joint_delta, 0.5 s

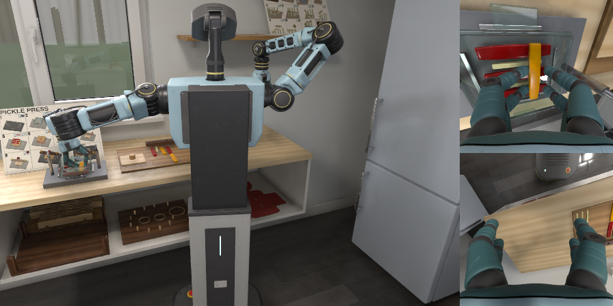R joints -7 136 28 126 -43 76 134, 348 -218 317, 0 0 -100, 0 100 0, 112, tips 19 -66 131, 19 66 131, -19 66 131, -19 -66 131. L joints 118 116 -124 86 -84 84 -102, 267 586 59, 9 -29 -95, 27 -92 30, 21, tips 19 19 131, 19 -19 131, -19 -20 131, -19 19 131. Torso joints 748. Base. Camera -1097 62 656, 92 -9 -38, -10 -100 1

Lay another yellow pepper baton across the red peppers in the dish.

R500501500500500500500500 L532479466410581526429502t500501500i500499500m500499500r500500500 B500500500
